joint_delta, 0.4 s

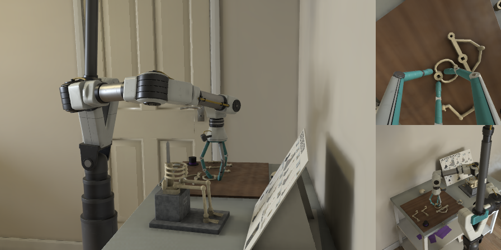R joints 102 24 -108 87 -82 76 115, 548 -15 21, -1 -1 -100, -58 81 0, 35, tips 0 -24 199, 21 12 200, -20 12 199. Torso joints 292. Camera 897 -1583 485, -28 95 -16, 96 28 -3

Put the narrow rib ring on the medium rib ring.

R500501500501500500501491t500504500i496497500m504498500
